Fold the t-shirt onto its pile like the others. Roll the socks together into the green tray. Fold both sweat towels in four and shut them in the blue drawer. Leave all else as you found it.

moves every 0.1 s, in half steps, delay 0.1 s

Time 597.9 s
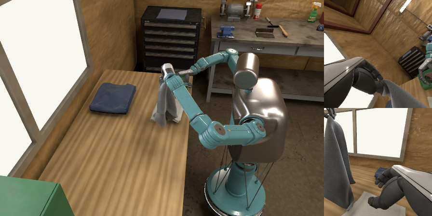C540 R529738591470573439405476518040t515520624i521574625m504574625e626717659 L505679533482574564520567429000t515457622i520441626m503446624e553687429

hold
hold
hold
hold
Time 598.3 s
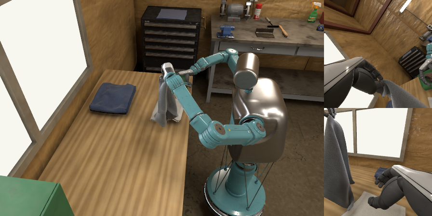C540 R529738591470573439405476518040t515520624i521574625m504574625e626717659 L505678533482574564520567429000t515457622i520441626m503446624e553687430

hold
hold
hold
hold
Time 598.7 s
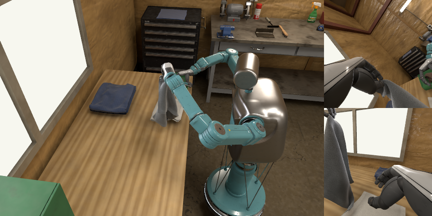C540 R529738591470573439405476518040t515520624i521574625m504574625e626717659 L505678533482574564520567429000t515457622i520441626m503446624e553687430

hold
hold
hold
hold
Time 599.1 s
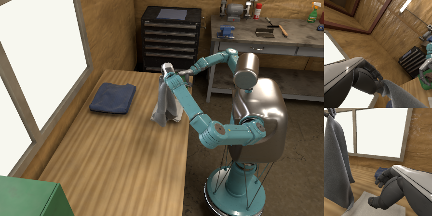C540 R529738591470573439405476518040t515520624i521574625m504574625e626717659 L505678533482574564520567429000t515457622i520441626m503446624e553687430

hold
hold
L498504501
L496512501498502501500
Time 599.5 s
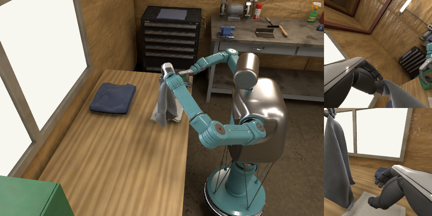C540 R529738591470573439405476518040t515520624i521574625m504574625e626717659 L505678533482574564520567429000t515457622i520441626m503446624e553687430

L494526500496504499500
L491538499493504498500
L489546498490506497500e492514503
L488550496490506497500e492512503
